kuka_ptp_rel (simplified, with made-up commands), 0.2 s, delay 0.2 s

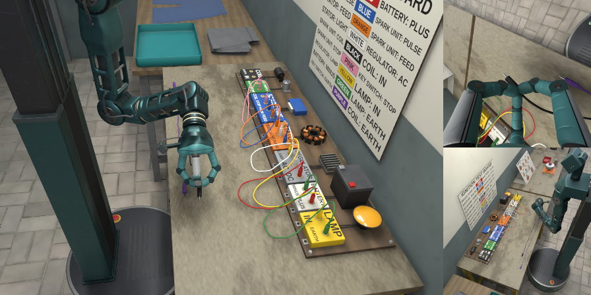R joints 26 -9 127 -62 -81 -119, 281 -279 96, 2 -51 -86, 12 86 -50, 1, tips 0 -6 133, 9 5 137, -9 5 137. Torso joints 698. Base. Camera 233 -894 755, 13 75 -65, 99 -14 3

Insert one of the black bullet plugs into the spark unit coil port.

PTP_REL {A1 -6.92, A2 3.02, A3 2.54, A4 -2.08, A5 -10.05, A6 3.60}
GRIP(0.0)
